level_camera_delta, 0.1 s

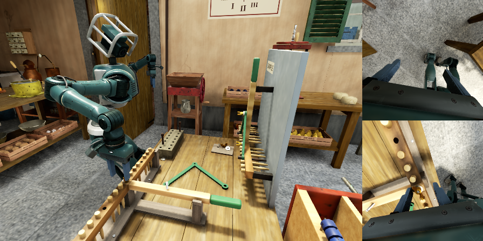R -222 426 554, 0 100 0, -92 0 38, 52. L -234 293 1541, 0 100 0, 28 0 -96, 110. Base. Camera 571, 0 37 93, 100 1 0

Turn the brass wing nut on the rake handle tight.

R480500492500484500499 L500500500 B500500500
